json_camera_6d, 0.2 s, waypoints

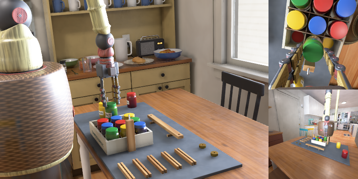R -110 54 1513, 7 96 26, -79 21 -57, 48. Camera 608, -7 -96 -26
{"arm": {"position": [-0.110, 0.054, 1.513], "rotation": [0.605, 0.167, -0.778, -0.793, 0.210, -0.572], "gripper": 0.048}}

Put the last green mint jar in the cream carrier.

{"arm": {"position": [-0.108, 0.081, 1.520], "rotation": [0.607, 0.162, -0.778, -0.791, 0.214, -0.573], "gripper": 0.046}}
